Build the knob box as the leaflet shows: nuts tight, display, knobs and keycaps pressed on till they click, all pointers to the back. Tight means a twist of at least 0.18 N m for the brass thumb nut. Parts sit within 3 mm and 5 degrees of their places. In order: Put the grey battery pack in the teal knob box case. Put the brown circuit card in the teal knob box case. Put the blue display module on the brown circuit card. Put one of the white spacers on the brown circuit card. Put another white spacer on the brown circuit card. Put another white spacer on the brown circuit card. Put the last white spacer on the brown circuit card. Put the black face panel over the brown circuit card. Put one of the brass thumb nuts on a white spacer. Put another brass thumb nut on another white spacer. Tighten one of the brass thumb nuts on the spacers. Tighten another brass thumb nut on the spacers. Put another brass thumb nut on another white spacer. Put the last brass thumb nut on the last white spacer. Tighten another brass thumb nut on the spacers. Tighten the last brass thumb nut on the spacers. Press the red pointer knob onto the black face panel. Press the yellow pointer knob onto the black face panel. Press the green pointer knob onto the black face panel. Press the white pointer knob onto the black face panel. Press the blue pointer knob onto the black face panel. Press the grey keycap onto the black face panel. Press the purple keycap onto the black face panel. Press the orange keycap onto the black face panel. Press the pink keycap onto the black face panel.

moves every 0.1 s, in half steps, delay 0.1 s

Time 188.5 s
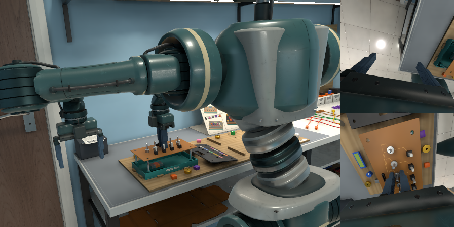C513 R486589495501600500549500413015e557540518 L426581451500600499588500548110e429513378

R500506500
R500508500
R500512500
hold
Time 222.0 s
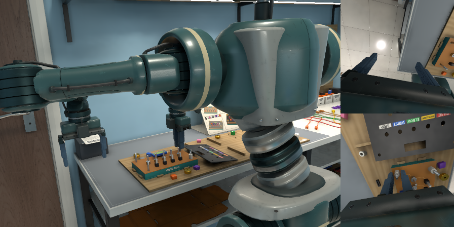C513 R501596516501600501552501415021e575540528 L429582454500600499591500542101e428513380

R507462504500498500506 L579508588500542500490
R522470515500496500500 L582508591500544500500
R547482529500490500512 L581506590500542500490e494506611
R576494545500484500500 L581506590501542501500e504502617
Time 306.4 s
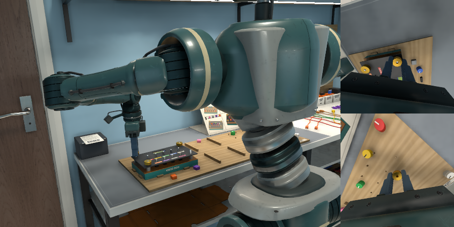C513 R598600571500600500599500484023e650525520 L460593492500600499495501600023e428522427

R404482418499442499500
R405484417497440500500e469504523
R406484420499442501500
R406482420499442501500
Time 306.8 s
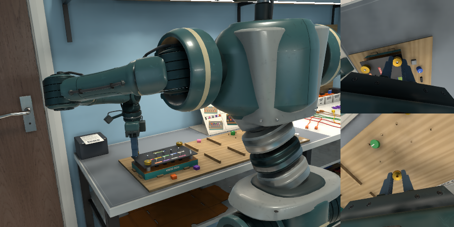C513 R579596554501600500597499525023e645526524 L460593492500600499495501600023e428522427

R406482420500442500500
R406484420500442500500
R406484420500442500500
R407484421499442501500
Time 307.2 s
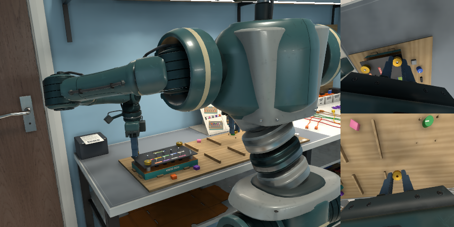C513 R559592537501600500577499563023e633529530 L460593492500600499495501600023e428522427

R406482420499442501500
R406482420500442500500
R406482420500442500500
R404484421500442500500
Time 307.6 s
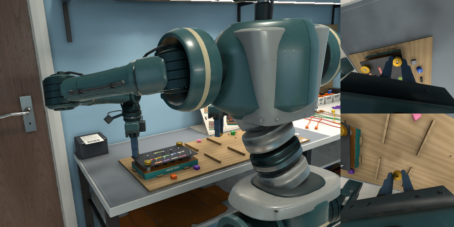C513 R539589520500600500544499590023e612532535 L460593492500600499495501600023e428522427

R404484421499442501500
R409484422499442501500
R413488426499446501500
R435496446500460500500
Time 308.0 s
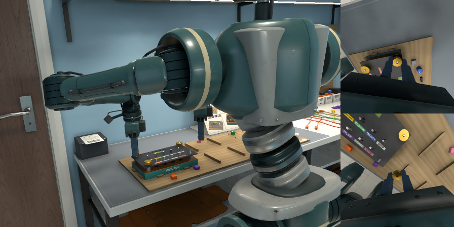C513 R519585503500600500503500600023e587532535 L460593492500600499495501600023e428522427

R462504468500476500500
R482506487
R494504495499498501500
hold
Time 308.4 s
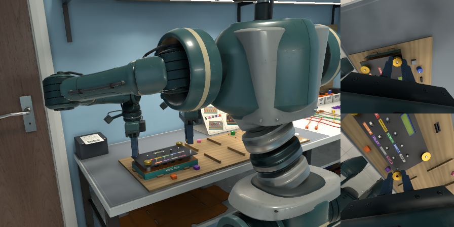C513 R509585495501600500483500598023e575532531 L460593492500600499495501600023e428522427

hold
R499500501500500500500
hold
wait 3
R506516500
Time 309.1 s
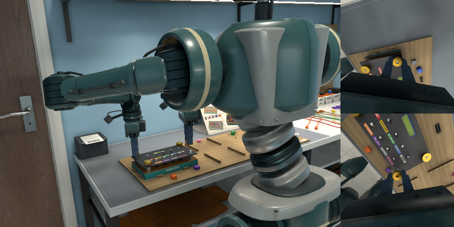C513 R509586495500600500483500598023e575532531 L460593492500600499495501600023e428522427

R510530501
R507528501
R503516500501498501500
R500512500
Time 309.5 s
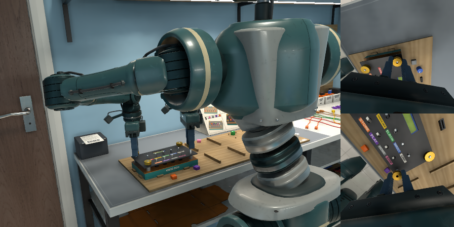C513 R511590495500600500483500599023e577534531 L460593492500600499495501600023e428522427

R500512500
R499516501
R499518501
R501512501
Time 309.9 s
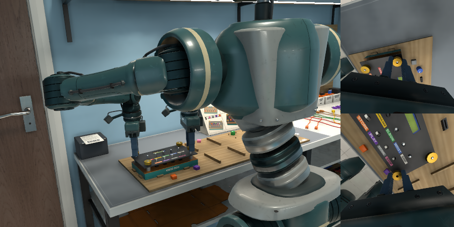C513 R511592495500600501482499598023e577535531 L460593492500600499495501600023e428522427

R501506501
hold
hold
R501502501500550497500 L497504500499550501500e499490501
R500502500500600497500 L497504500499598501500
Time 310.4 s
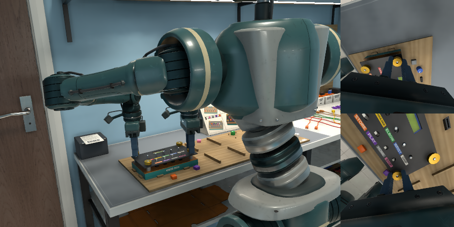C513 R510594495500600501482499598023e577536531 L461593492500600499495501600023e428522427

R500502500500622500500 L497504500500622500500
R499502501500622500500 L497504500500622500500
R499502501500622500500 L500504500500624500500e500488506
R499502501500624500500e508538485 L500504500499626501500
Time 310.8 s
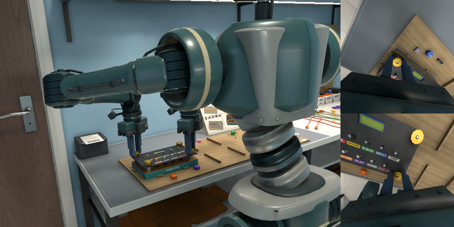C513 R511594495500600501556499583023e577540529 L461593492500600499566500575023e428521427

R499502501500626500500 L500504500499626501500
R499502501499624501500 L499504499500624500500
R499502501499624501500 L499504499500626500500
R499502501500622500500e502518491 L499504499499624501500e500492503
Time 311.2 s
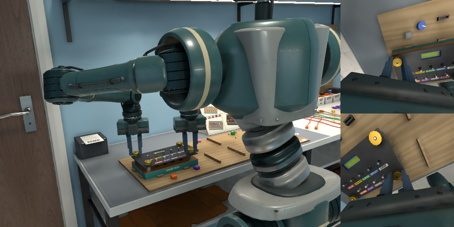C513 R511594495500600501600500507023e578547526 L461593492500600500600500495023e427519428

R499502504500622500500e503512494 L499504499499622501500
R499502504500624500500e503502500 L499504499499624501500
R499502501500624500500e501498501 L499504499499626501500
R499502501500624500500e501498501 L499504499499624501500
